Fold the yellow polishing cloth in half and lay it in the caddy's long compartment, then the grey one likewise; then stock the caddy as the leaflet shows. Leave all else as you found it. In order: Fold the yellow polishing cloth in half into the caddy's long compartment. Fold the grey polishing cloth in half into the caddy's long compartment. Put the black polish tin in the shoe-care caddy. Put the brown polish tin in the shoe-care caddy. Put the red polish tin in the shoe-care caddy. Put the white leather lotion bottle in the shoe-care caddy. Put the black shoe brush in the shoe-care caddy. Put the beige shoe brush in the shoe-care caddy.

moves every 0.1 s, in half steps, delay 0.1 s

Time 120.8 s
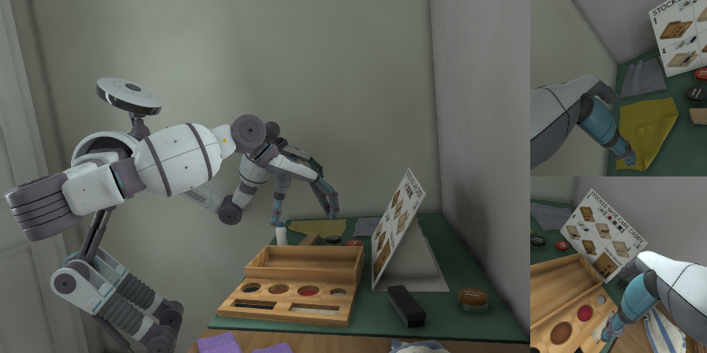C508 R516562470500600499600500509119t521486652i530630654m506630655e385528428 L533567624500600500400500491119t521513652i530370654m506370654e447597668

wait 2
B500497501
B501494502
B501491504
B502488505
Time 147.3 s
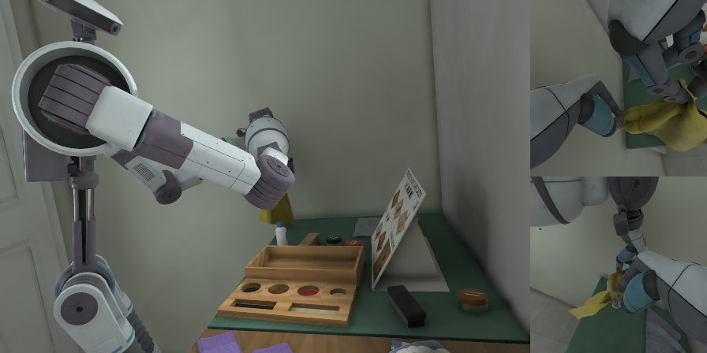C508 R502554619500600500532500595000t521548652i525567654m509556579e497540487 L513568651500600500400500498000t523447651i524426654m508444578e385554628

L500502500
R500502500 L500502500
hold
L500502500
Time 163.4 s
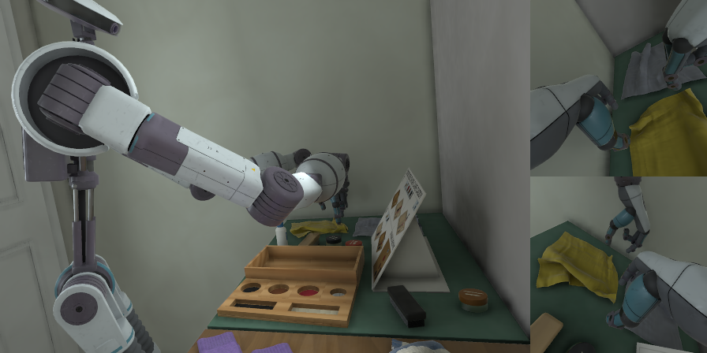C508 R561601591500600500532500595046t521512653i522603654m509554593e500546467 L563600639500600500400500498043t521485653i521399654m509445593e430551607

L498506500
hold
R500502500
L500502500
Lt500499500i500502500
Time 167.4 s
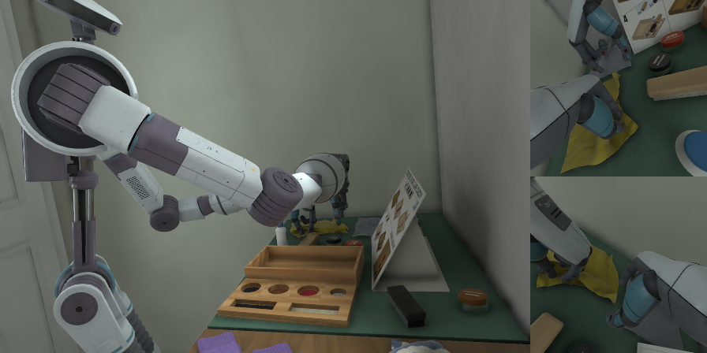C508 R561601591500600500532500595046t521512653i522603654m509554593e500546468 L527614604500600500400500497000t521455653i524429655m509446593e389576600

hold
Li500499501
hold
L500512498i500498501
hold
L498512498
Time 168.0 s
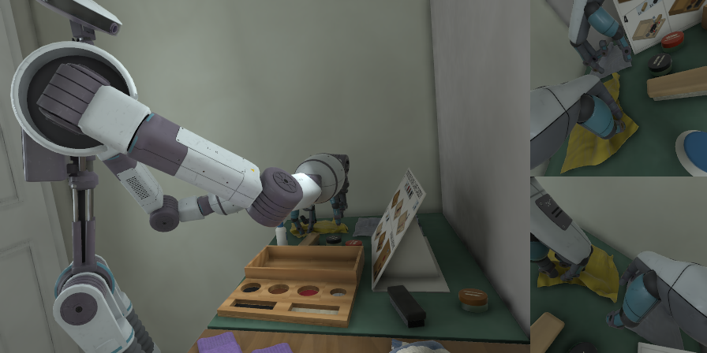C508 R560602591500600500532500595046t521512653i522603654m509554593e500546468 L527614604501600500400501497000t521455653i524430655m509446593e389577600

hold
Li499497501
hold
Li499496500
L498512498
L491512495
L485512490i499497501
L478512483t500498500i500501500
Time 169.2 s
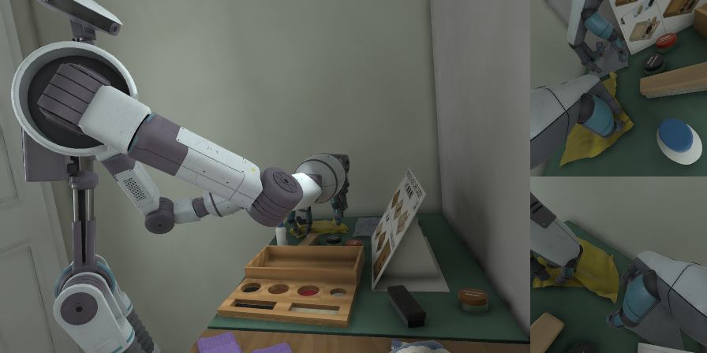C508 R561602591500600500532500595046t521512653i522603654m509554593e500546467 L522614601502600501400502496000t522450652i524426655m509446590e382578599

L470514482i501505499
L469514480
L469514480i501508498
L474514481t500502500i501509498
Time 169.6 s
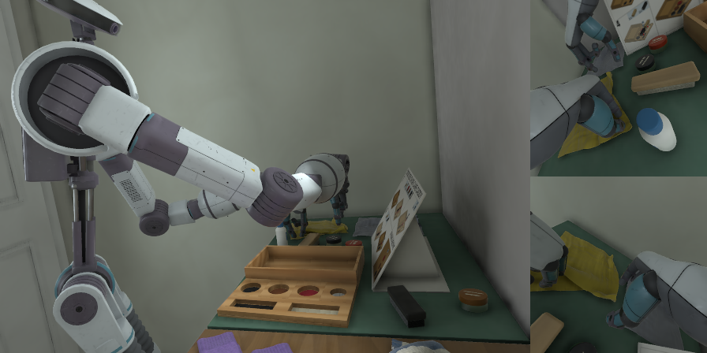C508 R561601591500600500532500595046t521512653i522603654m509554593e500546468 L516614597502600501400502496000t521454654i523424656m509446593e377580598

L476514485i502510497
Li502510497
Lt500501500i502510497
hold
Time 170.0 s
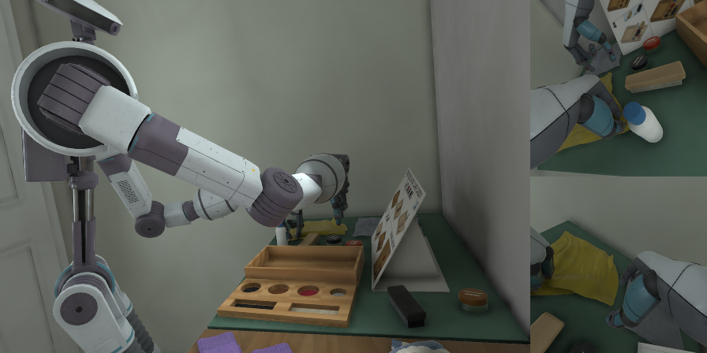C508 R561601591500600500532500595046t521512653i522603654m509554593e500546467 L513614595501600500400501497000t521454653i525430655m509446593e375580598

Lt501503500
Lt501504501i500502499
R500502502t500503500i500498500 L496508498t502506500i500499499
R501504510500498500500t500506500i500495500 L496498498t502511501i499494500
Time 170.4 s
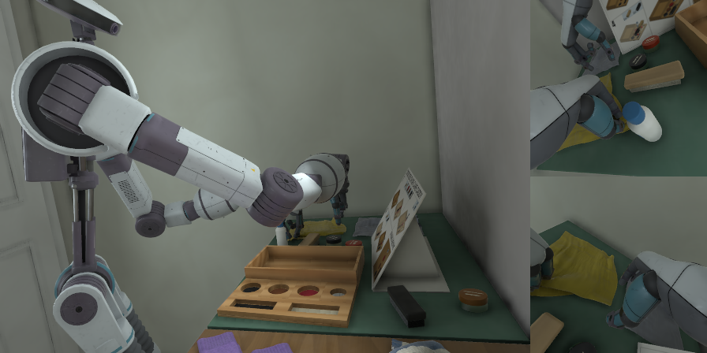C508 R561601591500600500532500595046t521512653i522603654m509554593e500546468 L513614595500600500400500497000t520454652i525433654m509446593e375580598

R503504522500496500500i500495500 L496482502500498500500t502516501i498488500
R504506534500494498500i500496500m500500499 L502460514500488500500t501518501i497485501
R505510542500490498500t500510499i501490499m500500497 L505450526500480500500t500511500i498485501
R503516544500490500500t499500500i500499500m499500500 L506460536500472500500t499507500i498487501
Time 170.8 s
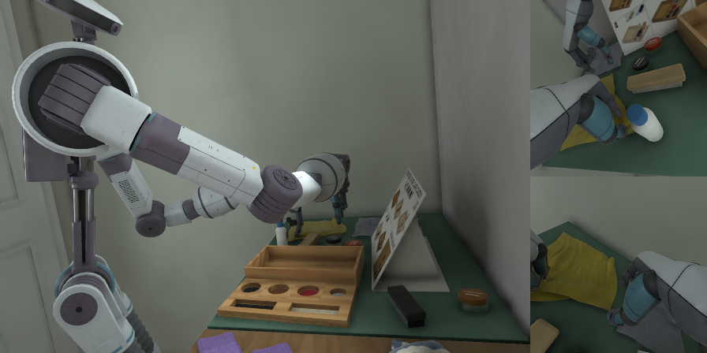C508 R561602596501600500529500596038t521517653i522598654m509554593e500544472 L513610596500600500400500493014t522468653i524422654m509446593e376580599

R505514544500490500500t500505500i500495500m500500499 L507476541500466500500t499506500i498488500
R505512544500490498500t500496501i499505501m500500502 L507486539500462500500t499508500i499489500
R503512544500492498500 L506490536500462500500
R504514546500492498500t500497500e494456565 L504494532500464500500
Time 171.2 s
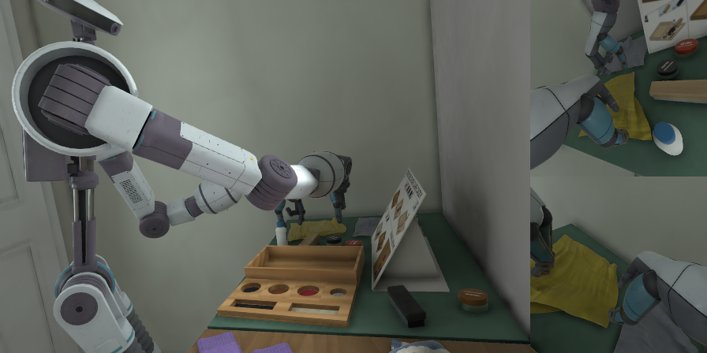C508 R563605607501600500521500598034t521521653i521595655m509554592e498537489 L515603605500600499406500466033t521479653i521405655m509446593e380581594

R505514542500492498500e494448567 L504496530500464500500
R506508534500492498500e491454559 L505502528500464500500
R501508524e489470546 L505504526500464500500
R501506510500498500500e495486523 L503508522500464500500
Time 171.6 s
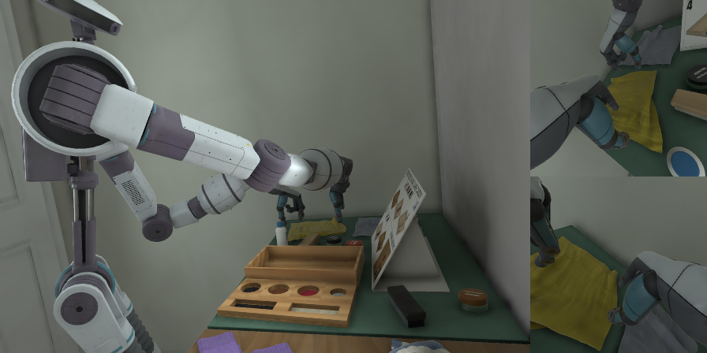C508 R564607615502600499515500599037t521519653i521598655m509554593e496527502 L515602611501600498418500442037t521481653i521403655m509446593e385584588

R502500502e498496504 L504506518500462500500
Re500500498 L504508518500462500500
L504510518502464500500
L502512520502464498500
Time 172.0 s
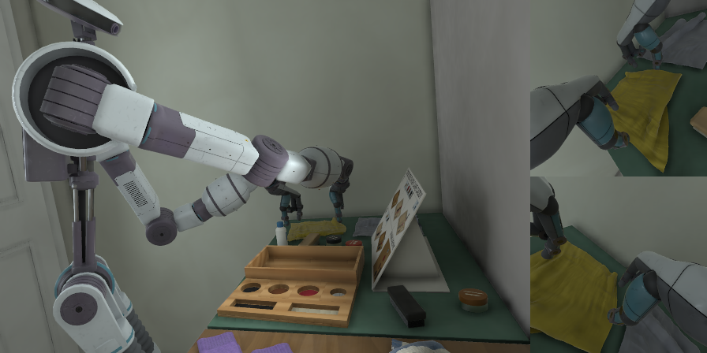C508 R564607615502600499515500599037t521518653i521598655m509554593e496527503 L516604616502600498438499422037t521481653i521403655m509446593e390586581

L502510518500464498500
L504510518500464498500
L504510518500464500500e526494497
L504510516500466500500e520488516
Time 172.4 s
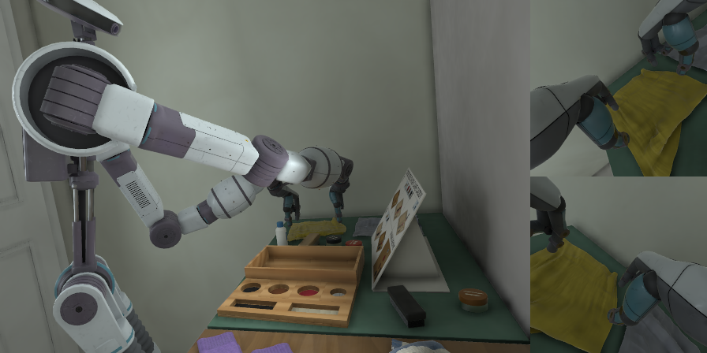C508 R564607616502600499515500599037t521518653i521598655m509554593e496527503 L517606620505600498461500408037t521481653i521403655m509446593e396586577

L502506518502470500500e519490508
L501506510500480500500
L501504506500488500500
hold
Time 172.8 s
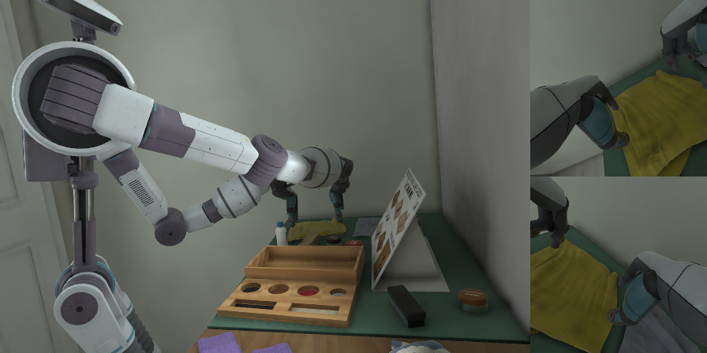C508 R564607616502600499515500599037t521518653i521598655m509554593e495526503 L517607623505600498479499402037t521481653i521403655m509446593e400585577

hold
hold
L500500500
hold
R500500500
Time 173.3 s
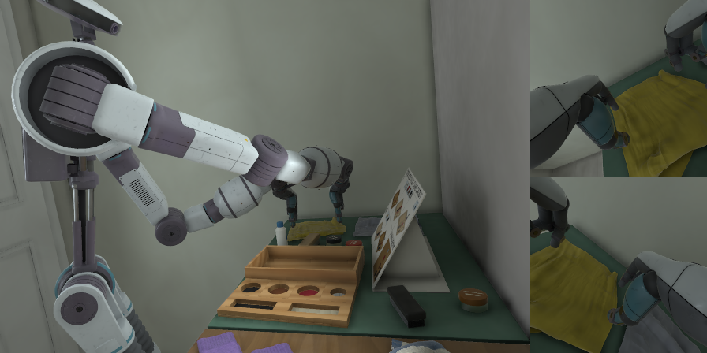C508 R564607616502600499515500599037t521518653i521598655m509554593e495526503 L517607623505600499480500402037t521481653i521403655m509446593e400585577

R500498500
hold
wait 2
L500502500500498500500
Re511490493
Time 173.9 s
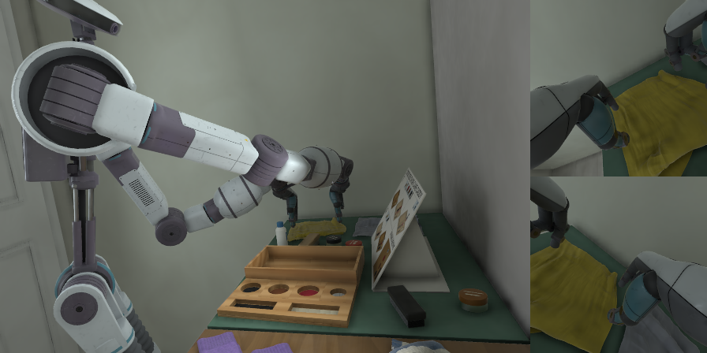C508 R564607616502600499515500599037t521518653i521598655m509554593e495526503 L517607623505600499480500402037t521481653i521403655m509446593e400585577

R500500500e517482490 L500500500
Re515480492
Re512480497
Re512478497
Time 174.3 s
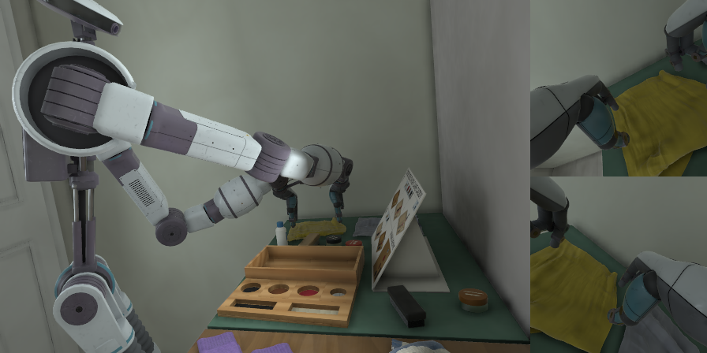C508 R564607616502600499514501599037t521518653i521598655m509554593e499522502 L518607623505600499481500402037t521481653i521403655m509446593e400585577

R500500500e512478497
R502498500502500500500e510478499
Re508478501
Re506478503
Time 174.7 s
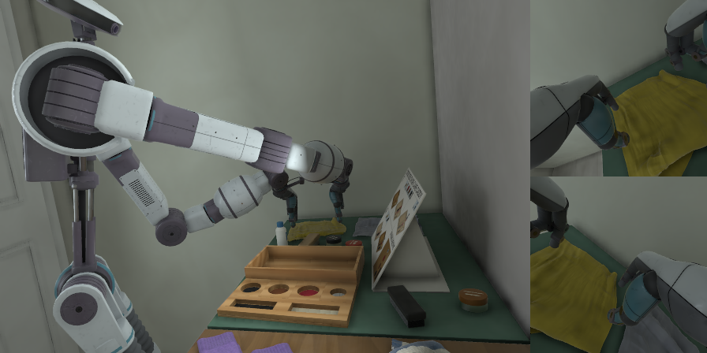C508 R564607616503600500515500599037t521518653i521598655m509554593e501517501 L517607623505600499481500402037t521481653i521403655m509446593e400585577

R498502500e505482505
Re507480505
Re507478505
R500498500e503478508
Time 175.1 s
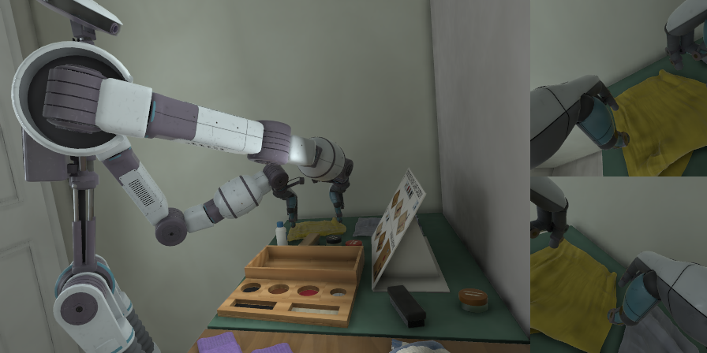C508 R564607616502600500514500599037t521518653i521598655m509554593e502513502 L517607623505600499481500402037t521481653i521403655m509446593e400585577

R498500500e503480508
Re503480508
Re501482510
hold
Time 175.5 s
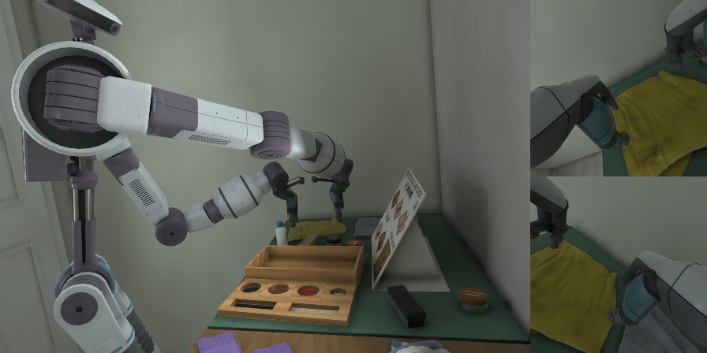C508 R564607616502600500514500599037t521518653i521598655m509554593e503509504 L517607623505600499481500402037t521481653i521403655m509446593e400585577

Re499482510
R498502500e498480514
R500498502e498480514
Re497484512
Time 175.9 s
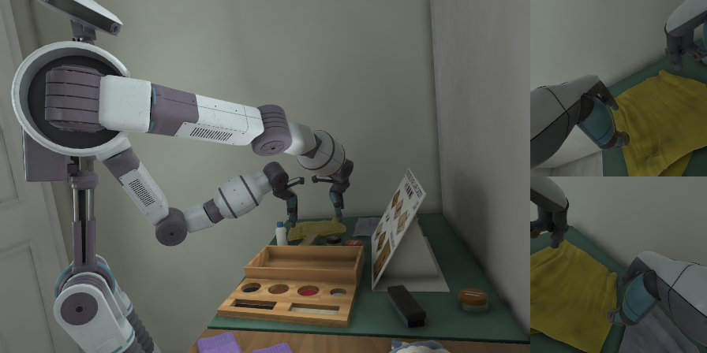C508 R564607616502600500514500599037t521518653i521598655m509554593e502505507 L517607623505600499481500402037t521481653i521403655m509446593e400585577

hold
Ri500499500e495490513
R498508500500498500500 L498506496
R498516502500494500500 L493516495500496500500
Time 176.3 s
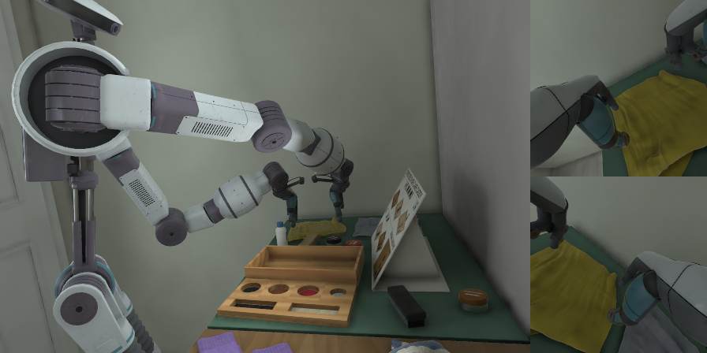C508 R564607616502600500514500599037t521519653i521598655m509554593e501503509 L518607623505600499481500402037t521481653i521403655m509446593e400585576

R496534498500490500500 L485530490500494500500e483504506
R496540498500488500500 L484534488500492500500e476502521
R498532496e449562530 L489526493e484500516
R494524497e464538518 L496520497e492500503
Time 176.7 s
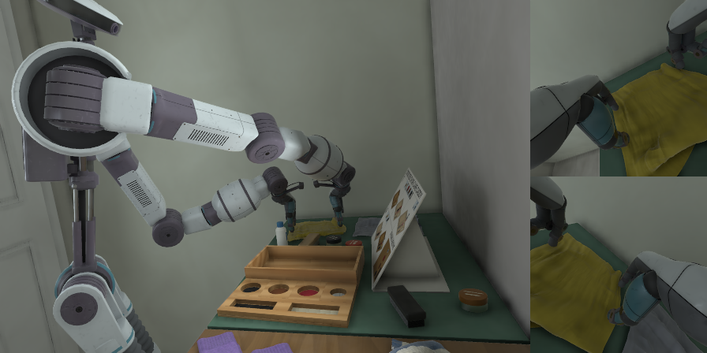C508 R563614615502600500507500600037t521518653i521597655m509554593e492517514 L515613621505600499485500401037t521481653i521403655m509446593e396586578

R502508496e483514508 L500508500
Re492506503
hold
hold
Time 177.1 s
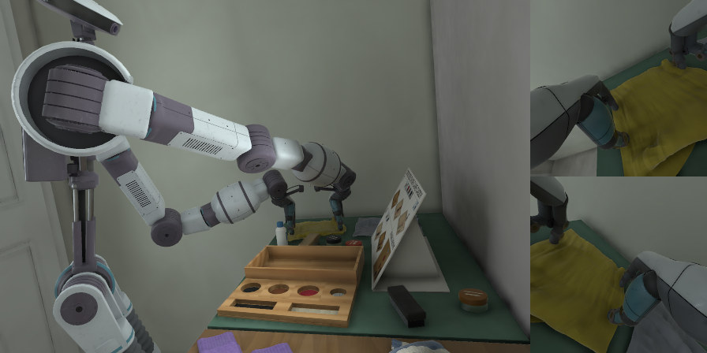C508 R563615615502600500507500600037t521518653i521597655m509554593e490519515 L514615621505600499486500401037t521481653i521402654m509446593e396585579

L500504500i500501500
hold
R500502500i500500499
R498504500 L500506500
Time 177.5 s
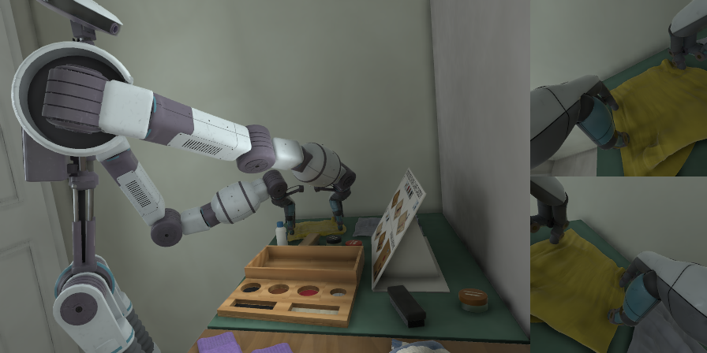C508 R563616615502600500507500600037t521518653i521597655m509554593e490519515 L514615621505600500485500401037t521481653i521402654m509446593e396585579

hold
R500504500 Lt501500500
Rt502500500i501500500
hold
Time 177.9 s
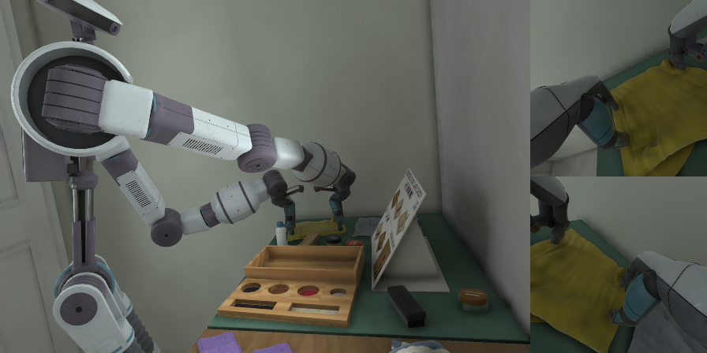C508 R563616614502600500507500600036t520519653i522598654m509554593e491518515 L514615621505600500485500401037t521481653i521402654m509446593e396585579

Li500501500
Ri500500501
Rt502499501i500499501 Li500502501
hold
R500506500e476516517
Rt502501500i500498500 L500506500t500499500i500503499
R498506502t500505500i500495500 Lt500495500i501506499
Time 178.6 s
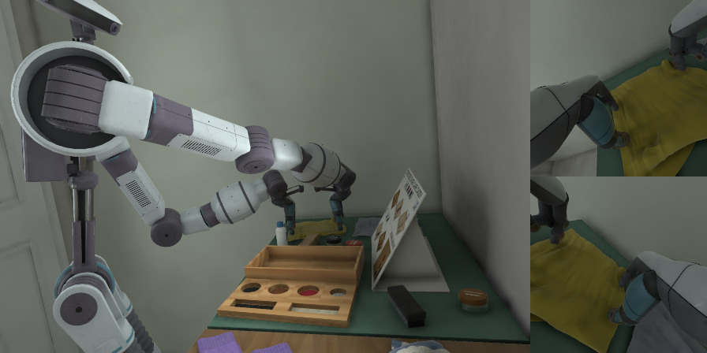C508 R563615615502600500507500600036t520520653i521597655m509554593e488520517 L514615621506600500485501401037t522481653i521403655m509446593e395585578

Rt501508500i501491500 Lt500492500i501509499
Rt501512500i501488500 Lt500488500i500501500
R500504500t501500500i501487500 L500504500500498500500t500489500i500499500
Rt501507499i500494499m500500499 Lt500489500
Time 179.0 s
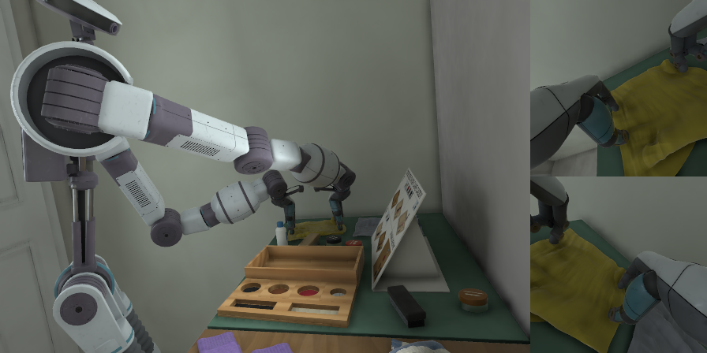C508 R563615614502600499507500600027t521523654i522587655m509554593e487520517 L514615620506600500486501401028t522474653i522404655m509446593e395585578

Rt502518497i502486497m500500497 Lt500489500
Rt503528494i504478493m500499496 L502506504t500495500
R500504502t502523495i503483495m500499496 Lt500494499
Rt501512497i501491498m500500496 Lt500493499
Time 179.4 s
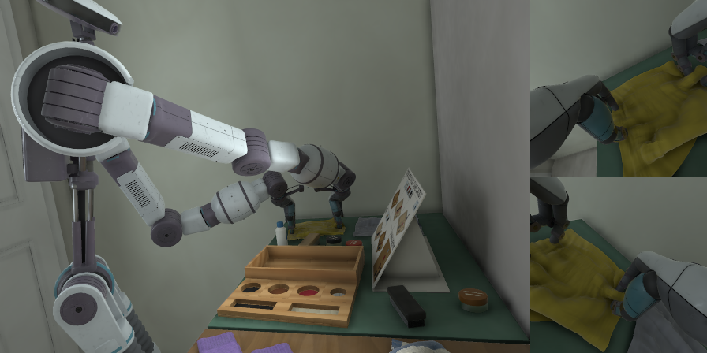C508 R562616615502600500507500600000t523545649i526567650m509553589e486521518 L515614620506600499486500401025t521470654i522404655m509446593e396586578

Rt500502500i500499501m500500496
Rt500501501i500500501m500500496
Rt500502501i500499501m500500496
Rt500503500i500498500m500500496 Lt501495499
